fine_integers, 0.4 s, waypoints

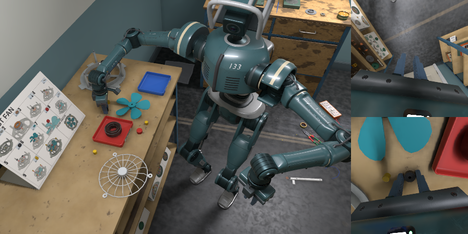R 424 -463 16, 0 -1 -100, 67 74 0, 31. L 429 366 149, 0 0 -100, 20 98 0, 20. Base. Camera 911 471 1065, -49 -45 -75, -66 75 -2
42403,-46290,1598,11314,29243,-57,3124,42904,36572,14898,-3154,-31234,32,2000,0,0,0

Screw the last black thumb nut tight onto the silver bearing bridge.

42400,-46297,1862,11321,29274,-50,0,42897,36572,14903,-3155,-31235,34,2000,-20,-17,-1
